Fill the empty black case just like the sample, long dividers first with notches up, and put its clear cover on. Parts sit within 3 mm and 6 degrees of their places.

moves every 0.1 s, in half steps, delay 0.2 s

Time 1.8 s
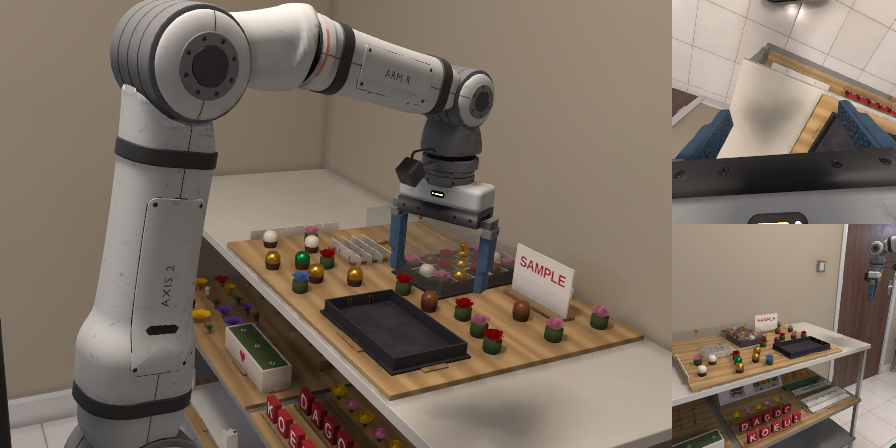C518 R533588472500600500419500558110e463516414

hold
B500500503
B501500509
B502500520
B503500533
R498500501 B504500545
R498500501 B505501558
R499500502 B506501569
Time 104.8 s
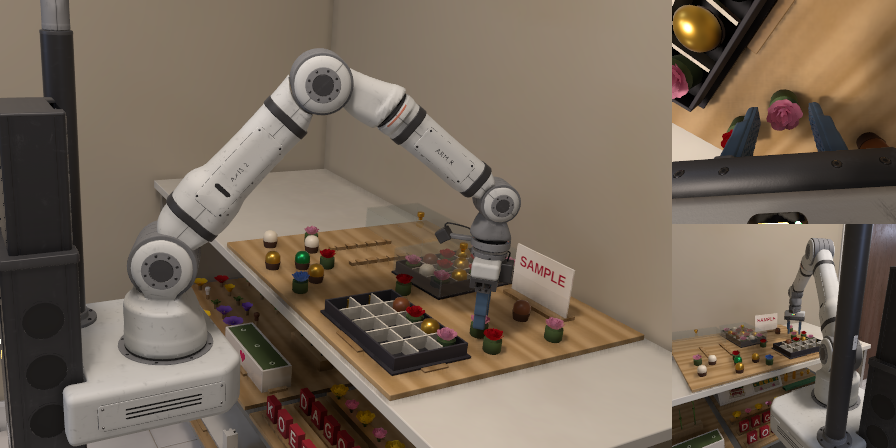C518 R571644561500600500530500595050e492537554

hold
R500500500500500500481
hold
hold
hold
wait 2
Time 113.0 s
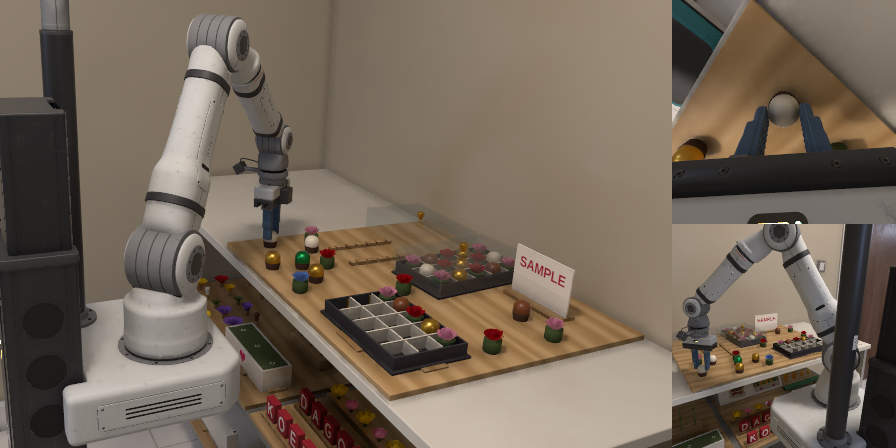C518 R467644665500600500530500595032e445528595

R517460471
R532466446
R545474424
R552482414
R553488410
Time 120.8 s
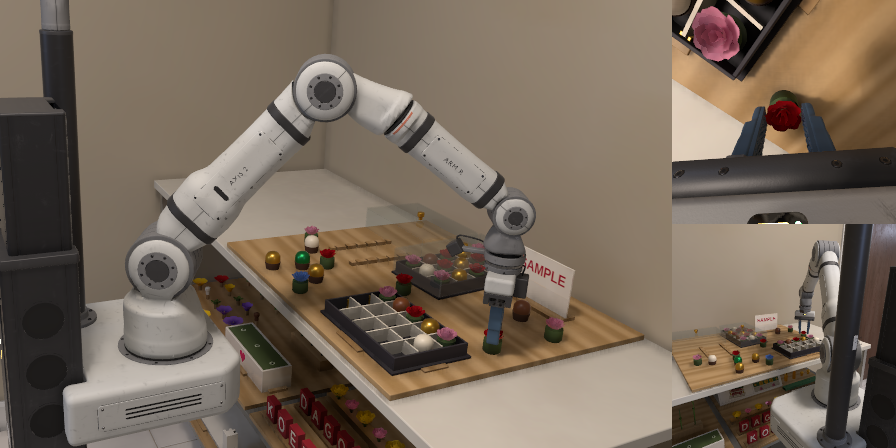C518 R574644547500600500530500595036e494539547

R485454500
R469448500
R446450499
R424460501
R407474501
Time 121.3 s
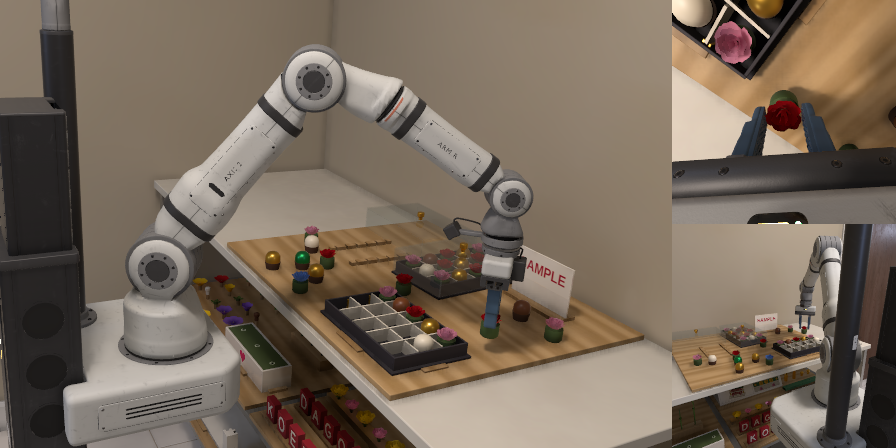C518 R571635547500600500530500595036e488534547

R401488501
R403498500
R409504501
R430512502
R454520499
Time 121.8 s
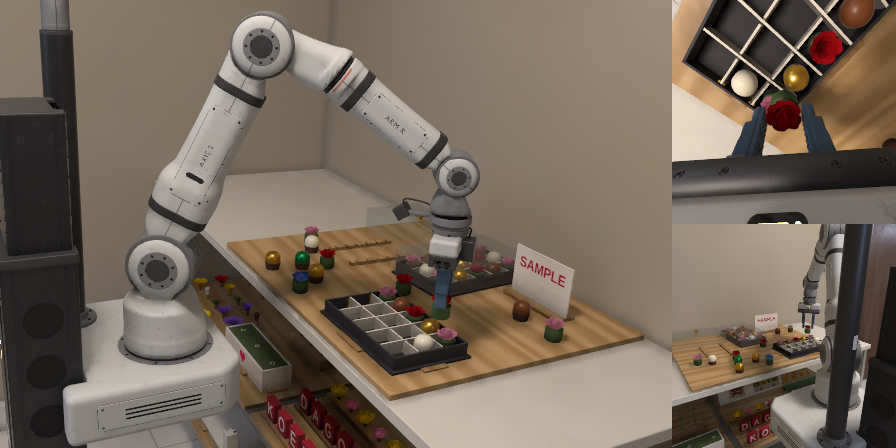C518 R547629547501600500530500595036e467522548

R479530499
R494536500
R500538500
R500536500
R500528500
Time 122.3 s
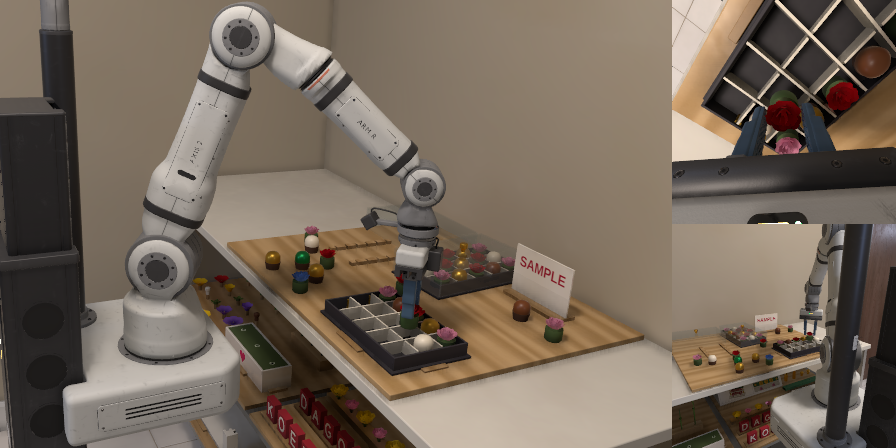C518 R536635547500600500530500595036e462521548

R500522500
R500514500
hold
hold
hold
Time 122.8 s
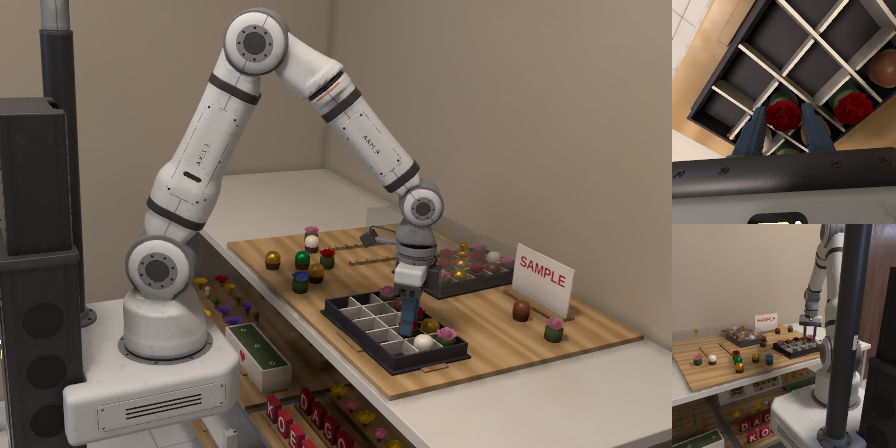C518 R536643547500600500530500595036e467522548

R500500500500500500514
hold
hold
hold
hold
hold
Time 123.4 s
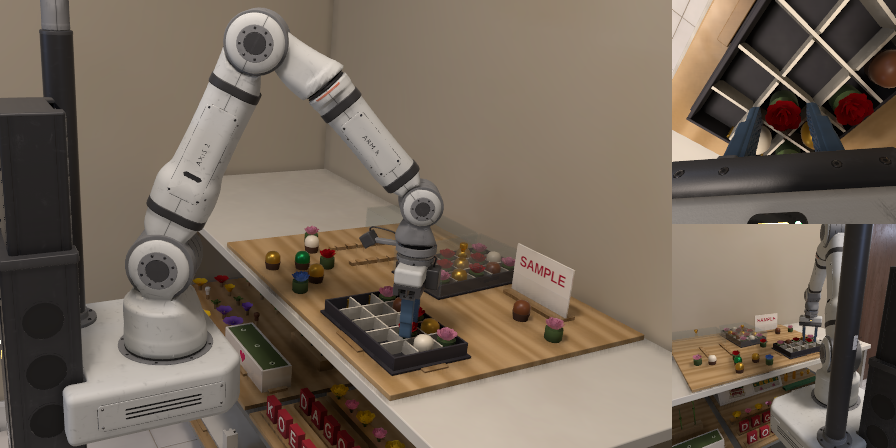C518 R536643547500600500530500595050e467522548

R500490500
R500472500
R492464510
R484470527
R469480549
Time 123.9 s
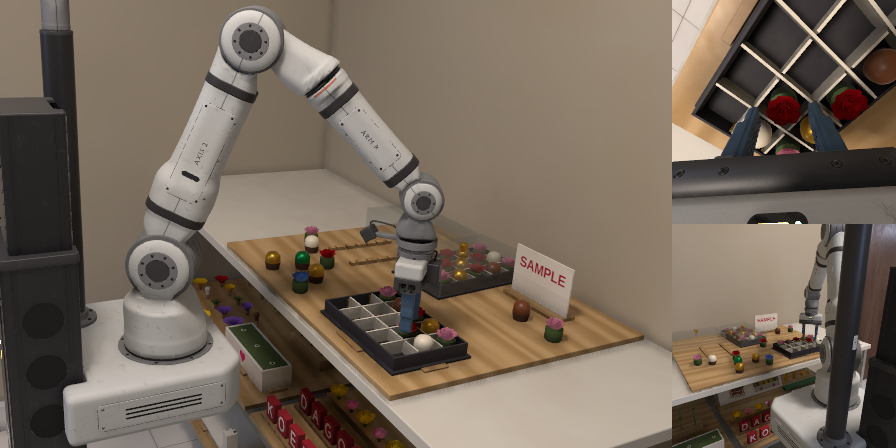C518 R536639547500600500530500595050e465522548

R454488572
R446492588
R444492595
R442492596
R440492596
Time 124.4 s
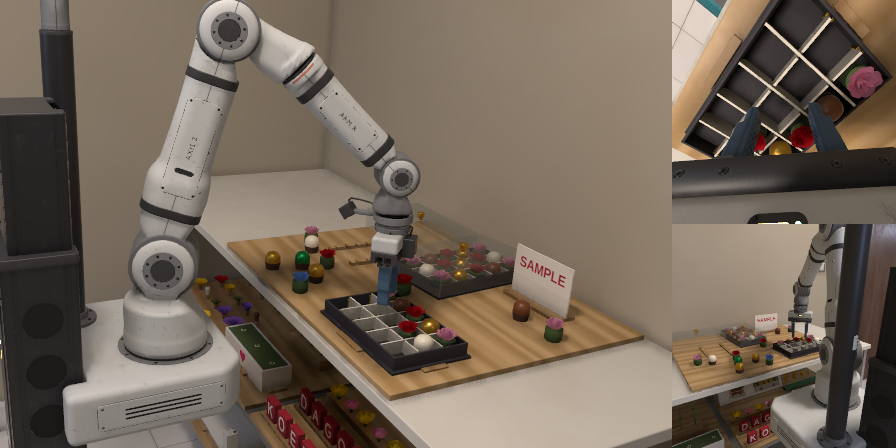C518 R527635562500600500530500595050e455518552

R440492596
R440492596
R441490598
R441492598
R442494596
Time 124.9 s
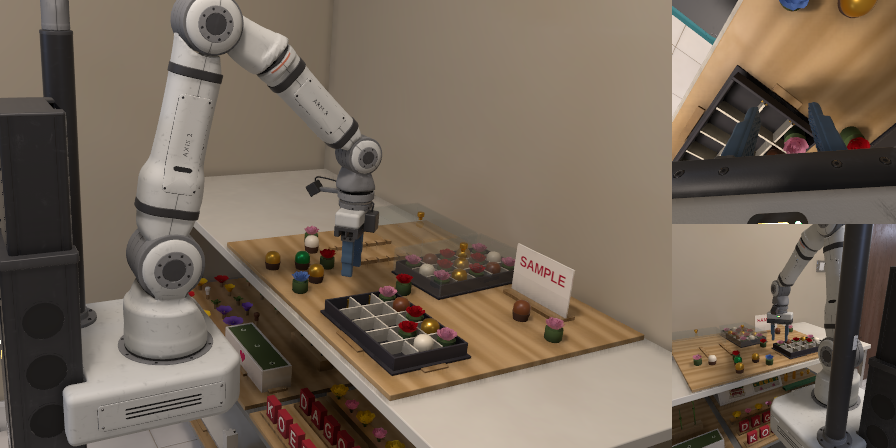C518 R510633591501600499530501595050e446517556

R443496591
R454506576
R470520551
R484522527
R494512510
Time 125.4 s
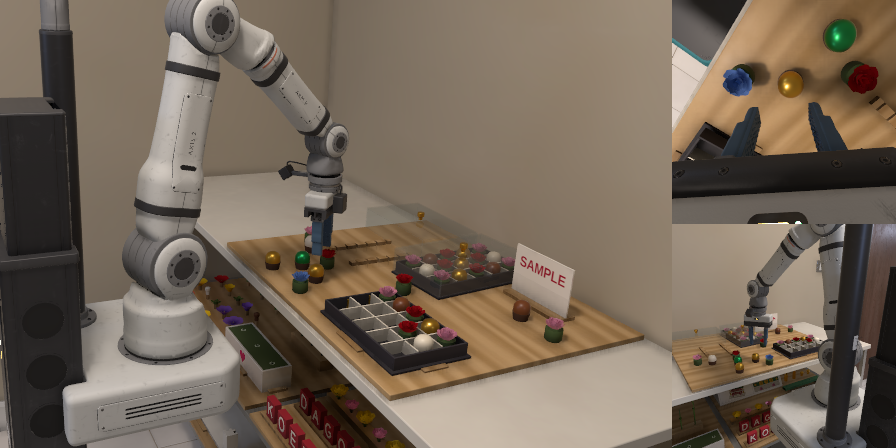C518 R496633614501600499530501595050e443517561

hold
R500500500
hold
R500506500
R501518498
R499530498
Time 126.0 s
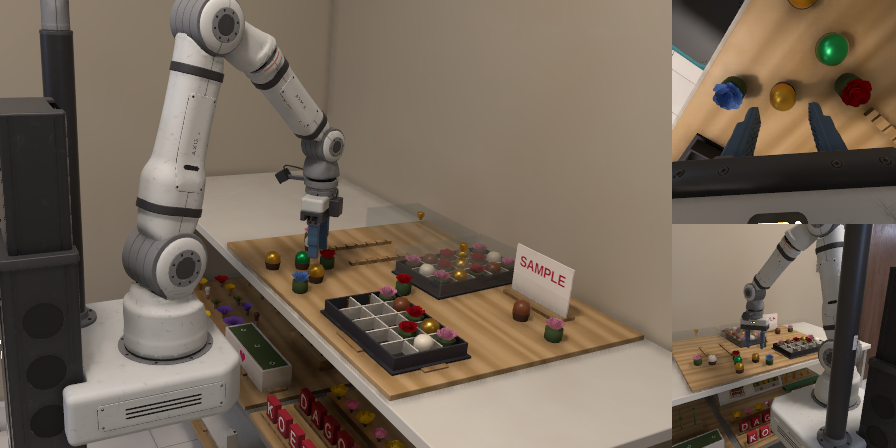C518 R494635616500600500530500595050e445518564

R499534498
R500532500
R500526500
R500518500
hold
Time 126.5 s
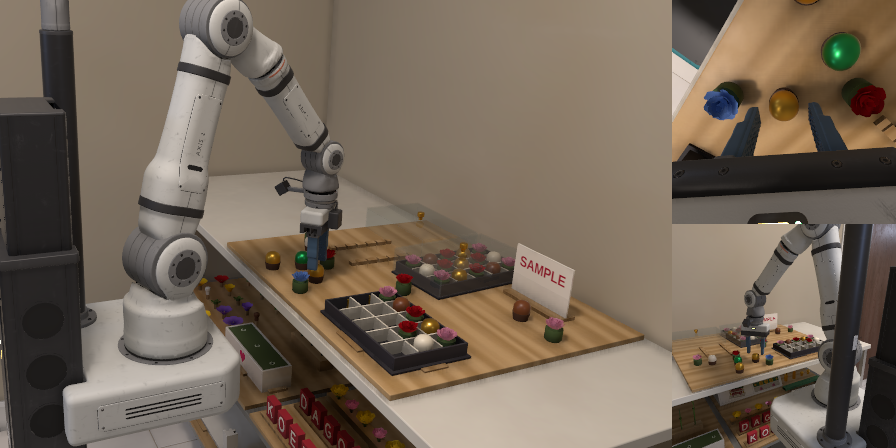C518 R495642615500600500530500595050e448519567

hold
hold
R500500500500500500479
hold
hold
hold
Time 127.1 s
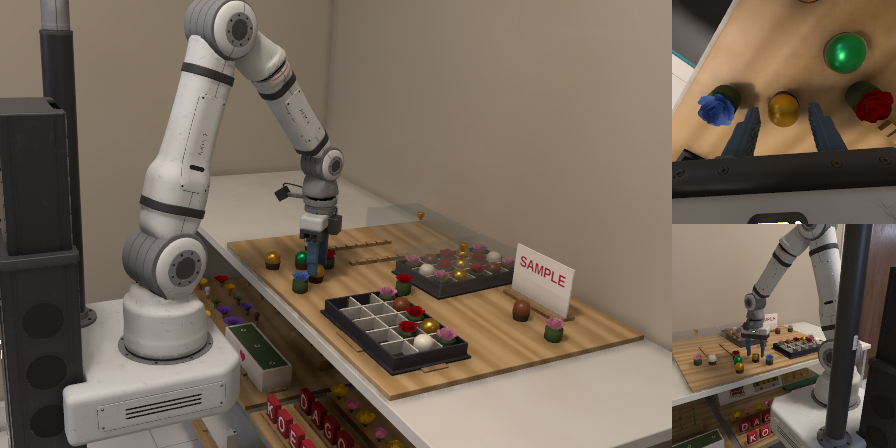C518 R495644615500600500530500595050e449519569

hold
hold
R500488500500500500496
R500472500
R504462491
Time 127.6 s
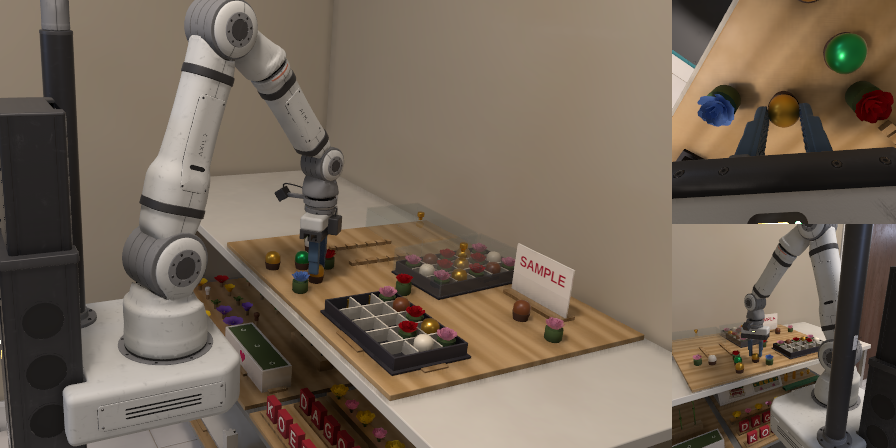C518 R495645615500600500530500595032e450519569

R511464479
R527474460
R542484438
R552488421
R554488412
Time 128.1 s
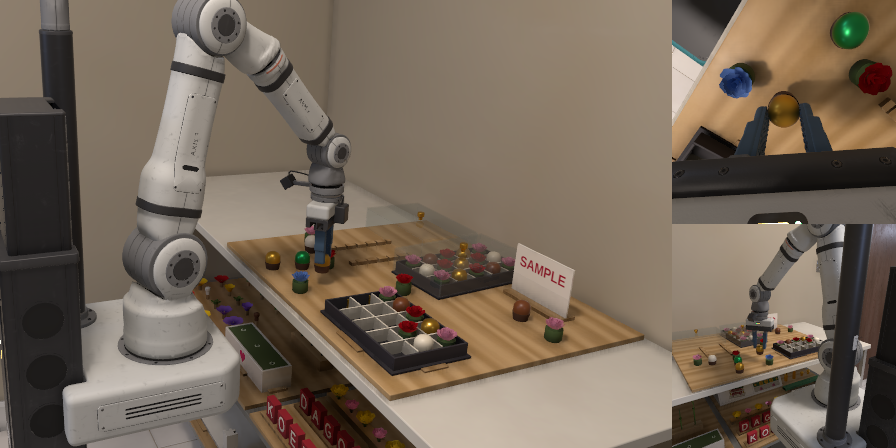C518 R499636609500600500530500595032e446518563

R557490409
R559490408
R559490408
R558488406
R558488406
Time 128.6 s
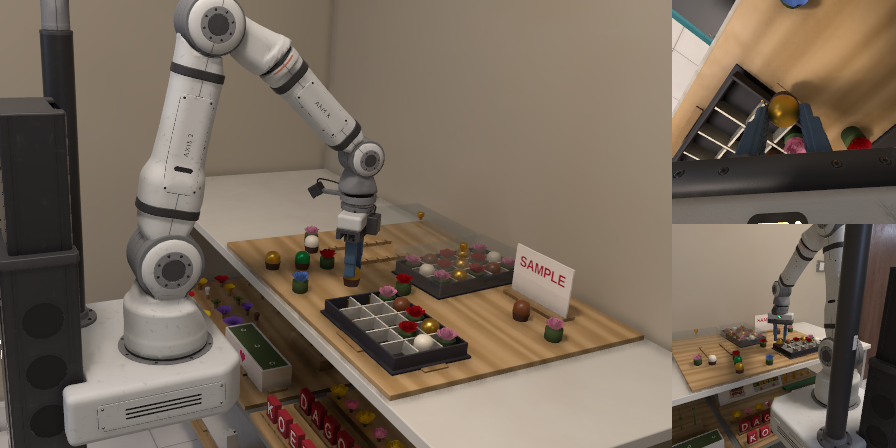C518 R514633585500600501531499595032e447517556

R557490409
R551496419
R543504433
R528516458
R513528480
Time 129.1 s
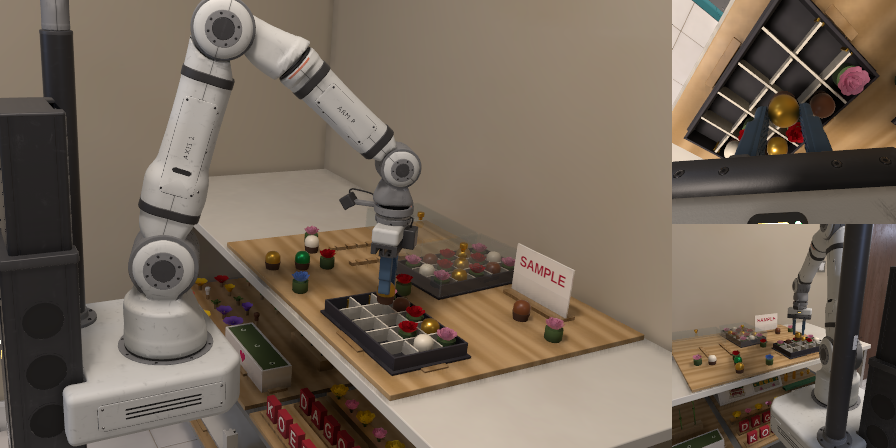C518 R528631562500600501531499595032e453518552

R503536495
R500538500
R501534502
R500530500
R500520500
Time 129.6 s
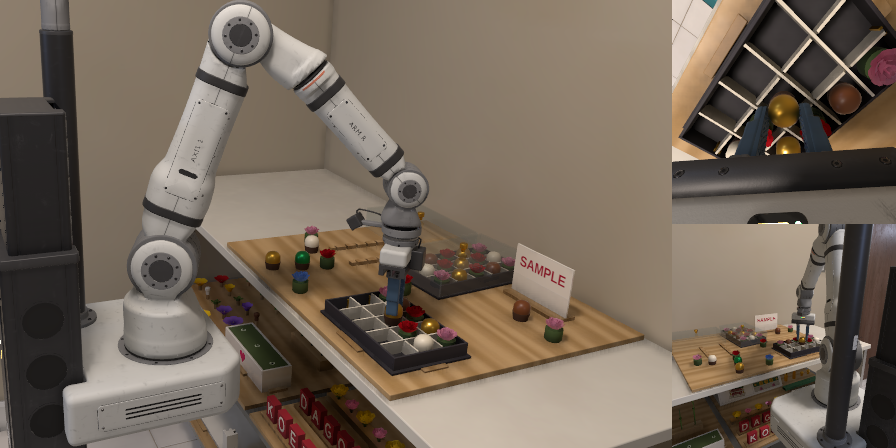C518 R531640558500600500530500595032e460520551

hold
hold
R498500501
hold
R500500500500500500518
hold
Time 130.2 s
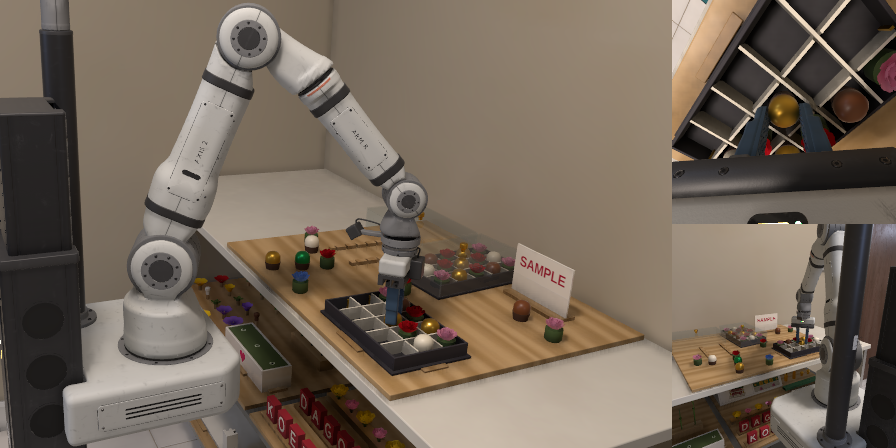C518 R530643558500600500530500595032e463521551

hold
hold
hold
hold
R500490500
R500474500
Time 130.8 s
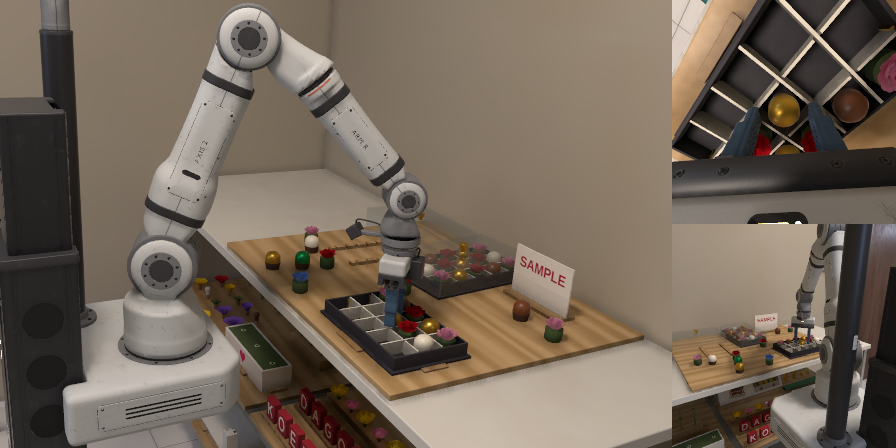C518 R531643558500600500530500595050e463521551

R500466508
R504470524
R510476547
R514482571
R517486589
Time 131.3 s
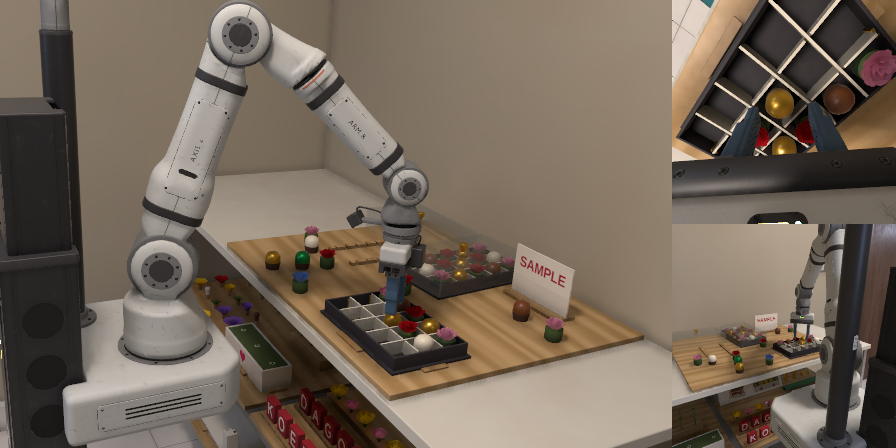C518 R531637560500600500530500595050e459520552

R519488596
R520488600
R518486603
R517488599
R518494593
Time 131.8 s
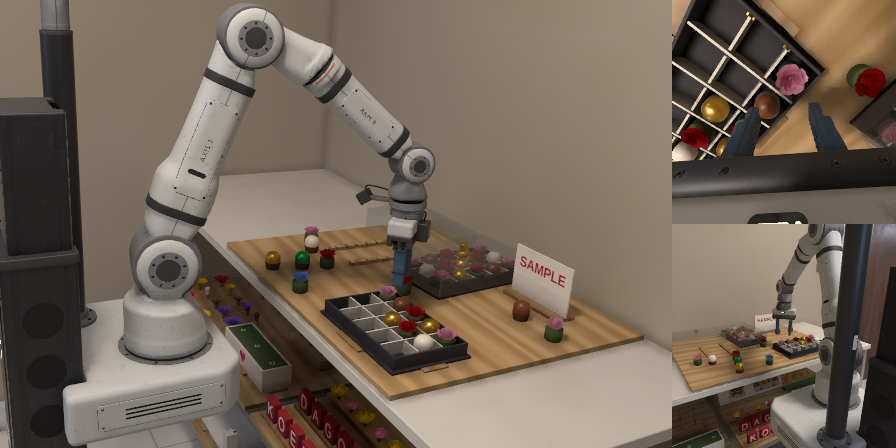C518 R536633583500600499530501595050e463522559

R515504573
R510518547
R504518524
R501510510
hold
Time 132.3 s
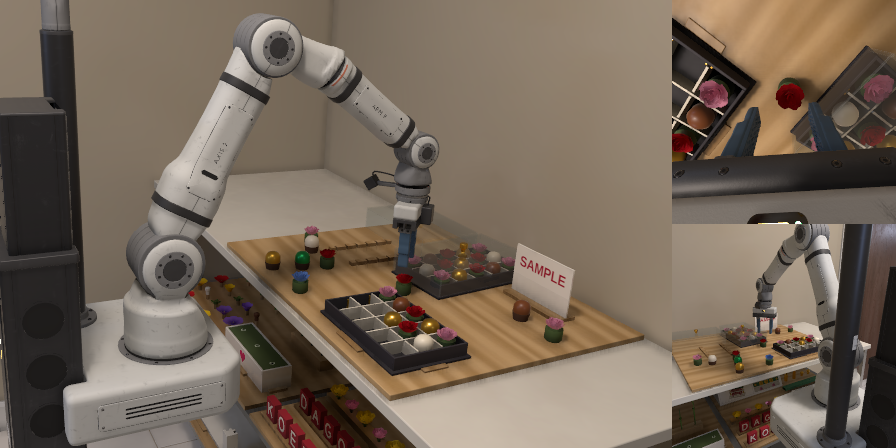C518 R540633605500600499530501595050e470526569

R499500498
hold
hold
R500512500
R502524499
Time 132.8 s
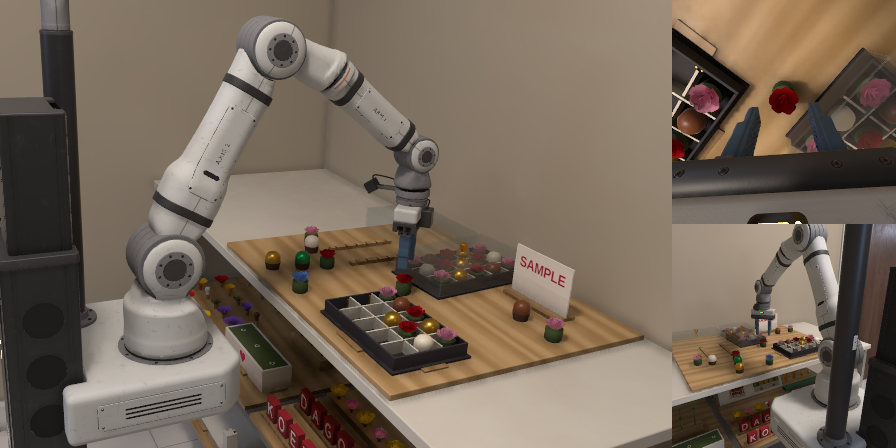C518 R540635606500600500530500595050e470526569

R502532499
R500534500
R500530500
R500522500
R500512500
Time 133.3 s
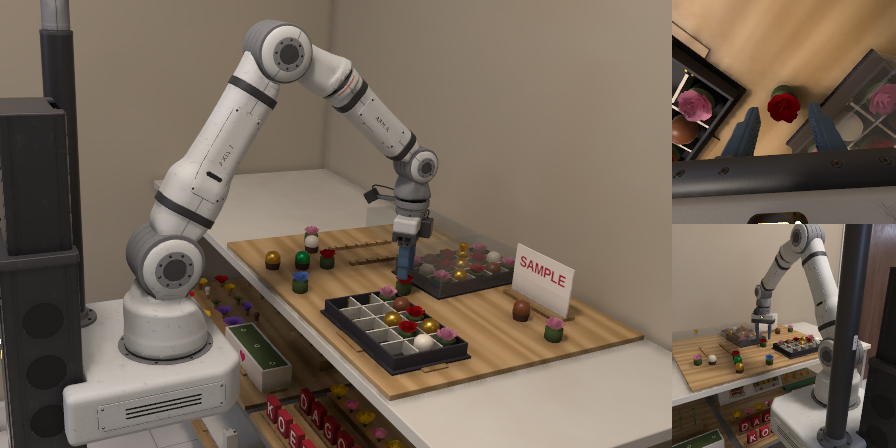C518 R540641606500600500530500595050e473528571

hold
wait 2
R499500498500500500482
hold
hold
R498498501
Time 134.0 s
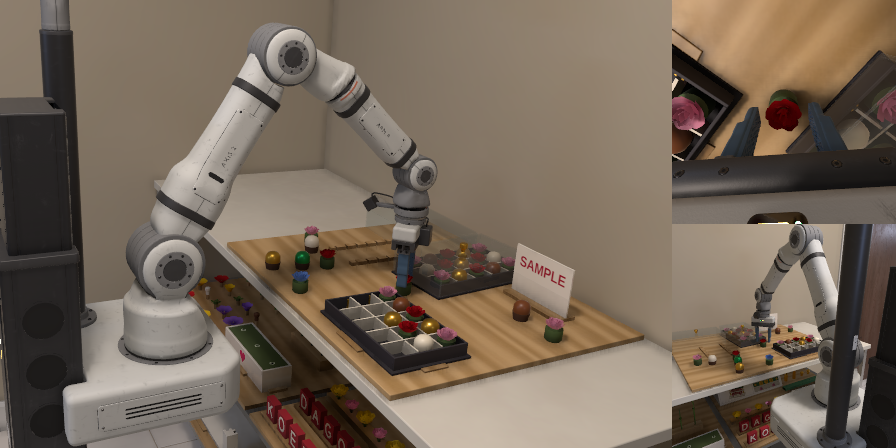C518 R540644606500600500530500595050e475529572

hold
hold
R500490500
R500474500500500500496
R498458492
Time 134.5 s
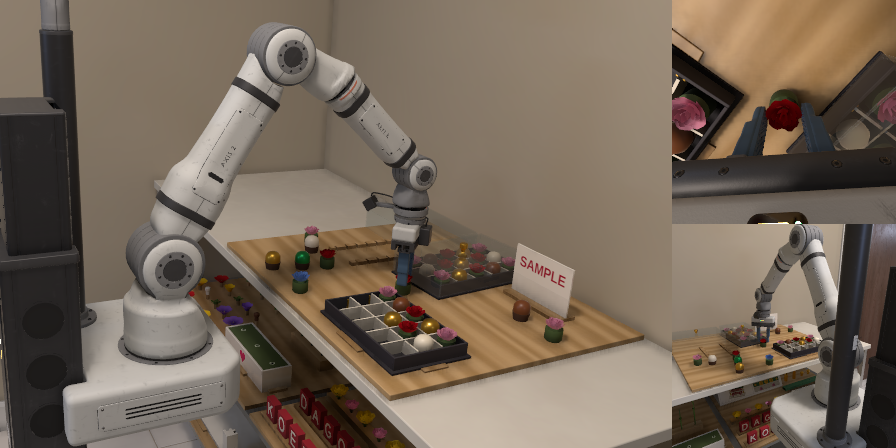C518 R540644606500600500530500595035e475529571

R493450479
R483450459
R473456435
R466468418
R464482408
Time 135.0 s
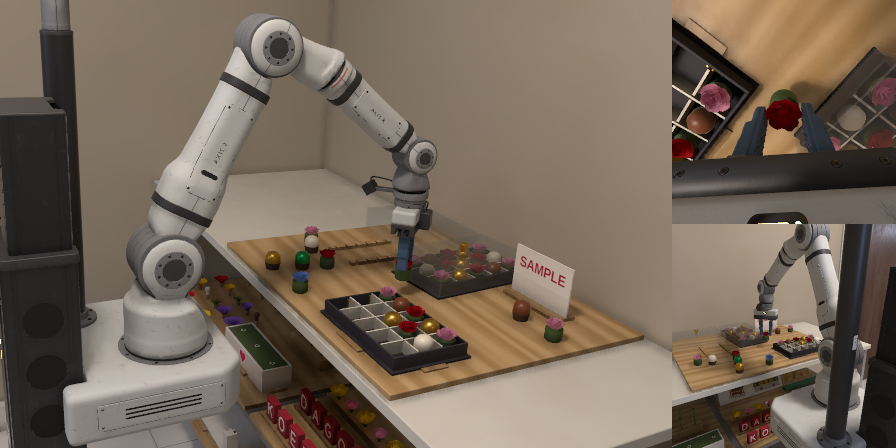C518 R538633601500600500530500595035e468525567

R463494406
R463500406
R467508420
R474516441
R487526464
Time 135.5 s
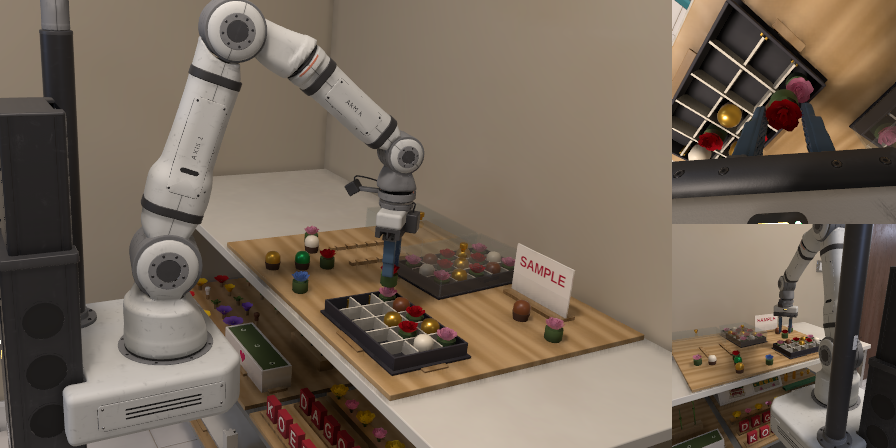C518 R529629577500600501530499595035e454519555

R496534485
R499538496
R500536500
R500532500
R500528500
